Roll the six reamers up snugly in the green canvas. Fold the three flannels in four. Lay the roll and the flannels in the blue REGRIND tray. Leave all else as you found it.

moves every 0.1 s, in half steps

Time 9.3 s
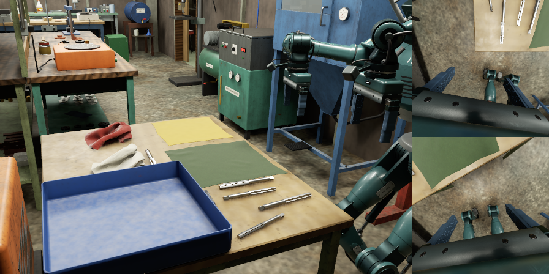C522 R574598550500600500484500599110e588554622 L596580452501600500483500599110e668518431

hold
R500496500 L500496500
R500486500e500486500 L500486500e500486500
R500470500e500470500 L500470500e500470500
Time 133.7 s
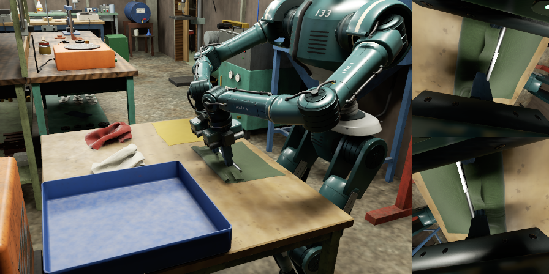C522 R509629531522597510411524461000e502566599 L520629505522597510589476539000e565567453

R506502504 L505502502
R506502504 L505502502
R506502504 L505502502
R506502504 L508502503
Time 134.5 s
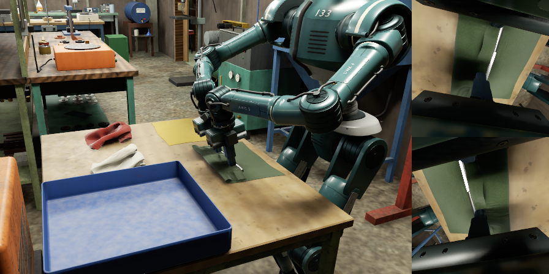C522 R511629532522597510411524461000e503567601 L523629506522597510589476539000e566568452

R504502504 L506502504
R504502504 L505502502
R506502504 L505502502
L505502502
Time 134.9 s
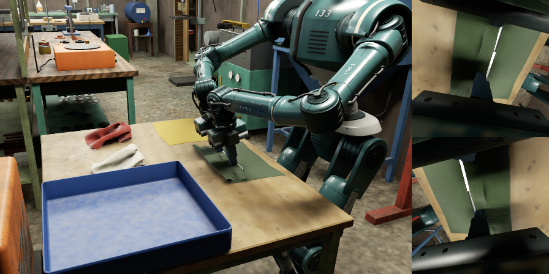C522 R513629533522597510411524461000e503567601 L524629506522597510589476539000e567568452

R505502502 L508502503
R506502504
R506502504 L505502502
R505502502
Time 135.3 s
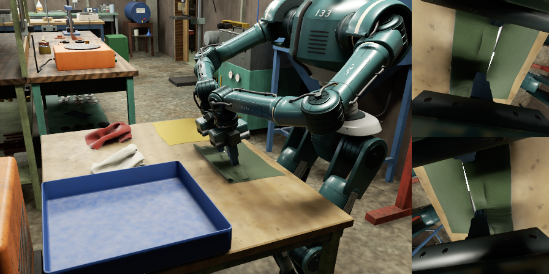C522 R514629533522597510411524461000e503567602 L525629507522597510589476539000e567568451

L503502501
hold
hold
hold
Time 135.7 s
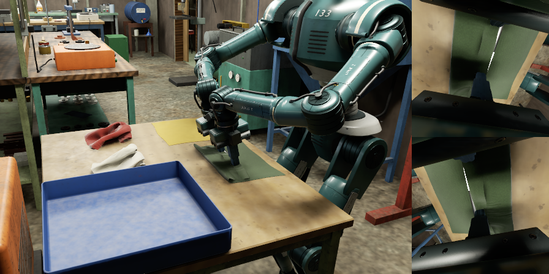C522 R514629534522597510411524461000e503567602 L525629507522597510589476539000e567568451

R503502501 L503502501
R505502502 L505500502
R508502503 L505500502
R511502504 L506502504
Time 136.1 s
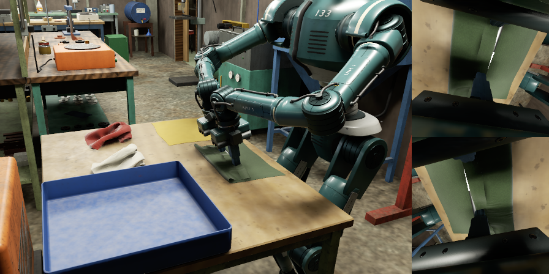C522 R515629534522597510411525461000e503567602 L526629507522597510589476539000e568569451

R511500504 L508500503
R509500504 L509500504
R509500504 L509500504
R509502504 L507500505
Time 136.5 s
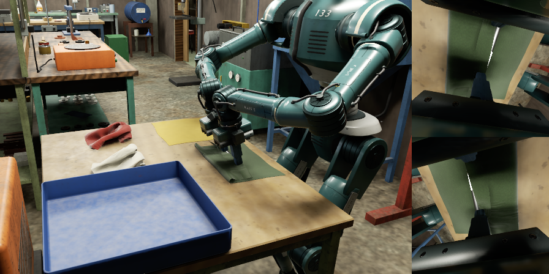C522 R517629535522597510411525461000e503568603 L528629508522597510589476539000e568569451

R511502504 L508502503
R511504504 L508502503
R509504504 L509500504
R509504504 L509500504
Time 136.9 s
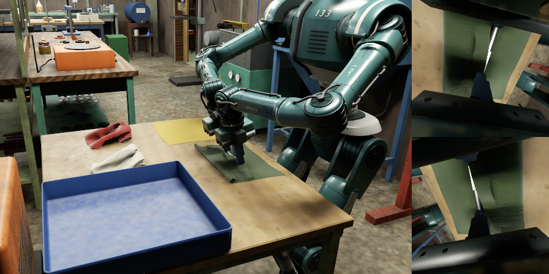C522 R519629535522597510411525461000e503568604 L530629509522597510589476539000e569569451

R511504504 L508502503
R511502504 L508502503
R510500506 L508500503
R509500504 L508502503
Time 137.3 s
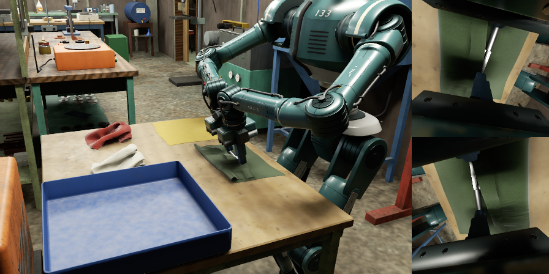C522 R521629536522597510411525461000e504569605 L531629510522597510589476538000e569570450

R508502503 L506502504
R507502501 L506500504
hold
hold
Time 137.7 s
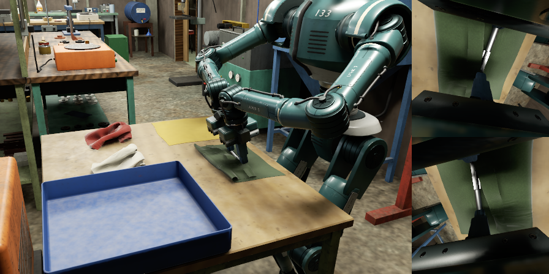C522 R522629537522597510411525461000e504569605 L532629510522597510589476539000e570570450

hold
R500498500497500504500 L499498498497500504500
R498492501497500508500 L497492499497500508500
R495480498494502514500 L497482499495500516500
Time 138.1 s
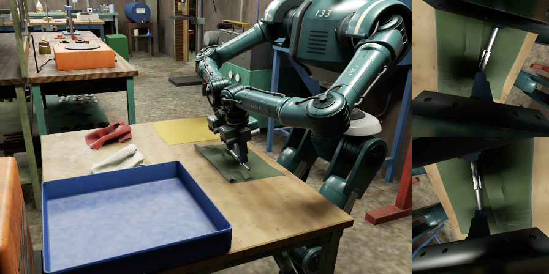C522 R522628537519598509410520461000e504569606 L532628510518598508590480539000e570570450

R489472496490502521500 L495476498492500520500
R492476497491500518500 L497480499493502517500
R495486498496500511500 L497488499496500511500
R497494499 L499494498498500505500
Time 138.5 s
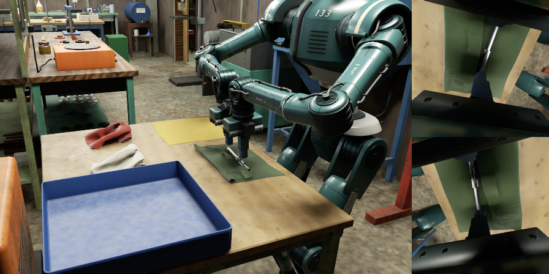C522 R521624536508600504408509461000e503567608 L532625510508600504592491539000e571568448

R500498500498500501500
hold
R500500500500500500500
R500500500500500500540 L500500500500500500540
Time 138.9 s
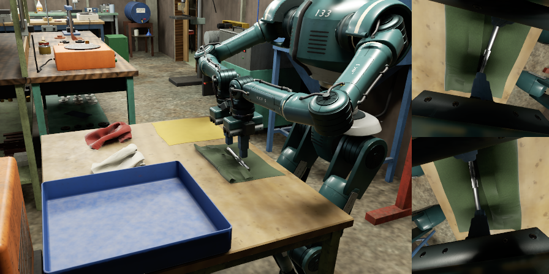C522 R521624536508600503408508461000e503566608 L532624510507600503592492539000e571568447

R500500500500500500540 L500500500500500500540
R498500501499500503540 L498500501498500501540
R497500499498500505540 L498500501498500505540
R496500497496500509540 L497500499496500511540
